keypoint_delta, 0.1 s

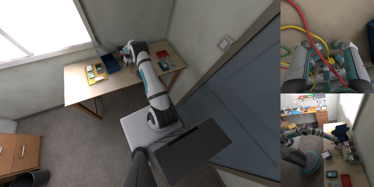R -132 823 825, -5 96 27, -48 -25 84, 43, tips 0 -31 146, 30 -10 146, 19 26 146, -18 19 144, -29 -10 147. Base. Camera 1696, 0 89 46, 100 0 0

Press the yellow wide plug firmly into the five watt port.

R501498502508504491492496512t500499501i500500500m500500500r496522504l499500499 B500500500
